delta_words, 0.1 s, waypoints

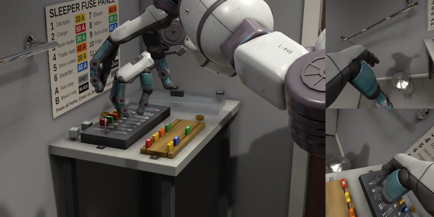R -89 494 1487, -3 100 0, -95 -3 -30, 22, tips 22 37 153, 33 79 155, 9 79 154. L -63 308 1112, 0 100 0, 100 0 1, 119, tips 21 13 152, 30 -130 154, 6 -130 154. Base. Camera 1408, 0 31 95, 100 1 0

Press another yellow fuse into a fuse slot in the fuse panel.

R right 40 down 10 near 10 cw 19 tipright 1 open 1t500499500i500500500m500500500 L down 1 B500501500
